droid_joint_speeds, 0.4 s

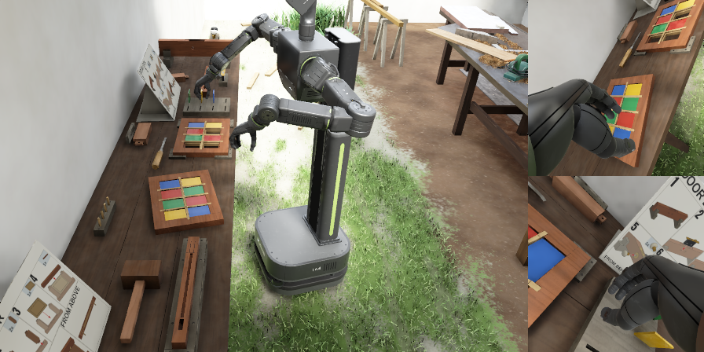R joints 85 94 -113 119 41 -44 64, 410 -428 116, -4 1 -100, 97 -25 -4, 20, tips 13 24 104, 18 56 105, 4 56 105, -10 56 102, -23 58 92. L joints 128 100 -122 120 -77 63 153, 397 357 268, 0 0 -100, -70 72 0, 39, tips 13 -14 105, 17 -65 106, 3 -65 105, -11 -66 102, -23 -68 92. Torso joints 737. Base. Camera 747 1710 1076, -25 -79 -55, -96 28 2

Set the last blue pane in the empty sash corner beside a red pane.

[-0.11, 0.48, 0.05, -0.39, 0.79, 0.58, -1.16, 0.74, 0.000, 0.000, 0.000, 0.000, 0.000, 0.000, 0.000, 0.000, 0.000, 0.000, 0.000, 0.000, 0.000, 0.000, 0.000, 0.00, -0.01, 0.00, -0.01, 0.00, 0.00, 0.00, 0.51, 0.000, 0.000, 0.000, 0.000, 0.000, 0.000, 0.000, 0.000, 0.000, 0.000, 0.000, 0.000, 0.000, 0.000, 0.000, 0.000, 0.000, 0.000, 0.000]
